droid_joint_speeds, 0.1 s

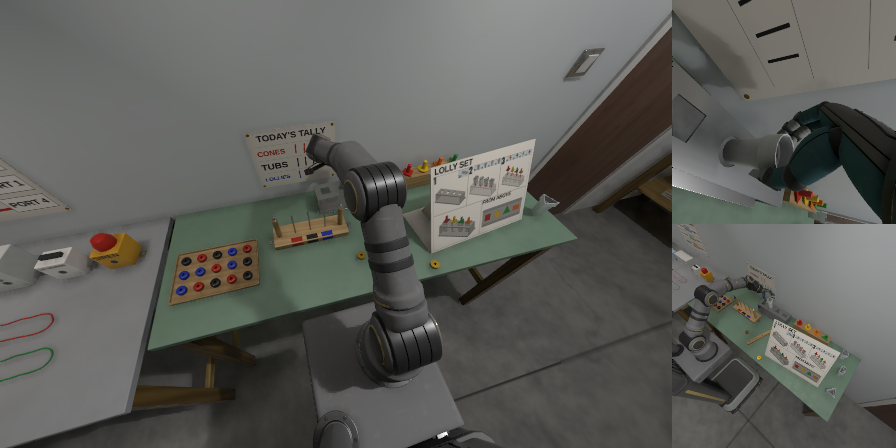R joints -1 41 6 75 -56 47 45, 633 -55 149, -11 -43 -89, 96 -27 1, 39, tips 13 13 104, 18 65 105, 3 64 105. Torso joints 530. Base. Camera 11 140 694, 58 -16 -80, -26 -97 0

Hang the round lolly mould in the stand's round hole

[-0.08, 0.18, -0.13, 0.06, -0.14, -0.18, 0.26, 0.70, 0.000, 0.000, 0.000, 0.000, 0.000, 0.000, 0.000, 0.000, 0.000, 0.000, 0.000, 0.000, 0.00]
